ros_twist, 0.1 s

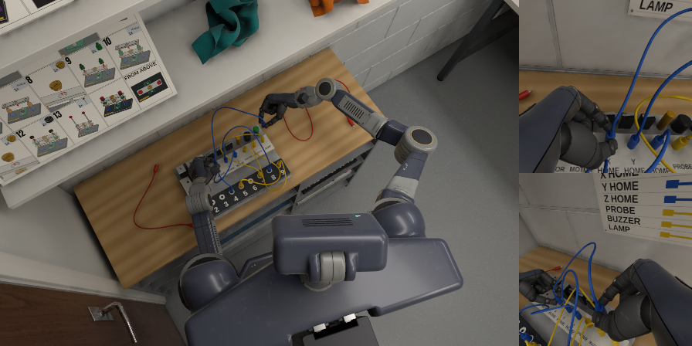R 558 -67 199, -36 62 -69, 86 51 1, 2, tips 16 34 124, 16 58 126, 6 45 63, -11 43 56, -22 42 51. L 513 126 75, 29 -60 -75, -87 -49 5, 2, tips 15 -35 124, 18 -58 126, 6 -45 63, -10 -43 56, -22 -42 51. Base. Camera -8 133 1444, 31 -10 -95, -30 -96 1

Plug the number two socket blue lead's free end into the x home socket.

right_twist: {linear: {x: 0.000, y: 0.000, z: 0.000}, angular: {x: 0.00, y: 0.00, z: 0.00}}
right_gripper: {position: 0.000}
right_thumb: {thumb_x: 0.000, thumb_y: 0.000, thumb_z: 0.000}
right_index: {index_x: 0.000, index_y: 0.000, index_z: 0.000}
right_middle: {middle_x: 0.000, middle_y: 0.000, middle_z: 0.000}
right_ring: {ring_x: 0.000, ring_y: 0.000, ring_z: 0.000}
right_little: {little_x: 0.000, little_y: 0.000, little_z: 0.000}
left_twist: {linear: {x: -0.008, y: 0.005, z: -0.035}, angular: {x: 0.00, y: 0.00, z: 0.00}}
left_gripper: {position: 0.000}
left_thumb: {thumb_x: 0.000, thumb_y: 0.000, thumb_z: 0.000}
left_index: {index_x: 0.000, index_y: 0.000, index_z: 0.000}
left_middle: {middle_x: 0.000, middle_y: 0.000, middle_z: 0.000}
left_ring: {ring_x: 0.000, ring_y: 0.000, ring_z: 0.000}
left_little: {little_x: 0.000, little_y: 0.000, little_z: 0.000}
cmd_vel: {linear: {x: 0.000, y: 0.000}, angular: {z: 0.00}}
